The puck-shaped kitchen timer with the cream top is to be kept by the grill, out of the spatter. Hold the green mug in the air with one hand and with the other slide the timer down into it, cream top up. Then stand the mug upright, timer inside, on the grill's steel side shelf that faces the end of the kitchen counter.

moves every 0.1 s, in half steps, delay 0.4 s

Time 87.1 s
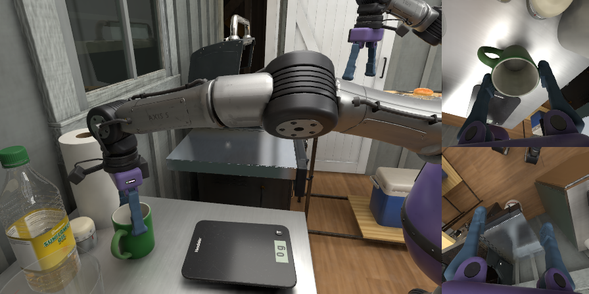C523 R602530446500600500416500445100e672496478 L452589365500600500445500584081e526519338

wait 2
R499502503496504501500 L500488500
R495506504492508503500 L501470502
R490512508486512503500 L501442504
R485516512481518505500 L504418505
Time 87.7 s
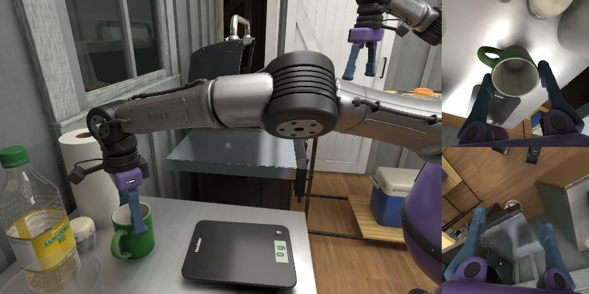C523 R602530446500600500416500445100e672496478 L452589365500600500445500584081e526519338

R481518513477522506500 L514406514
R479520514474522505500 L527408527498502501500
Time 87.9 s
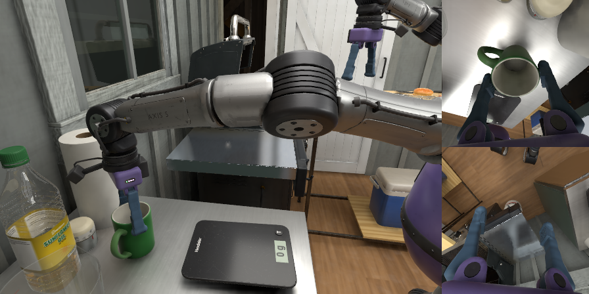C523 R601530446499600498415498447100e672496478 L452587365500600500445500584081e527519338

R480520516472522506500 L545428543e522450496
R480520516473524508500 L562450559499502498500
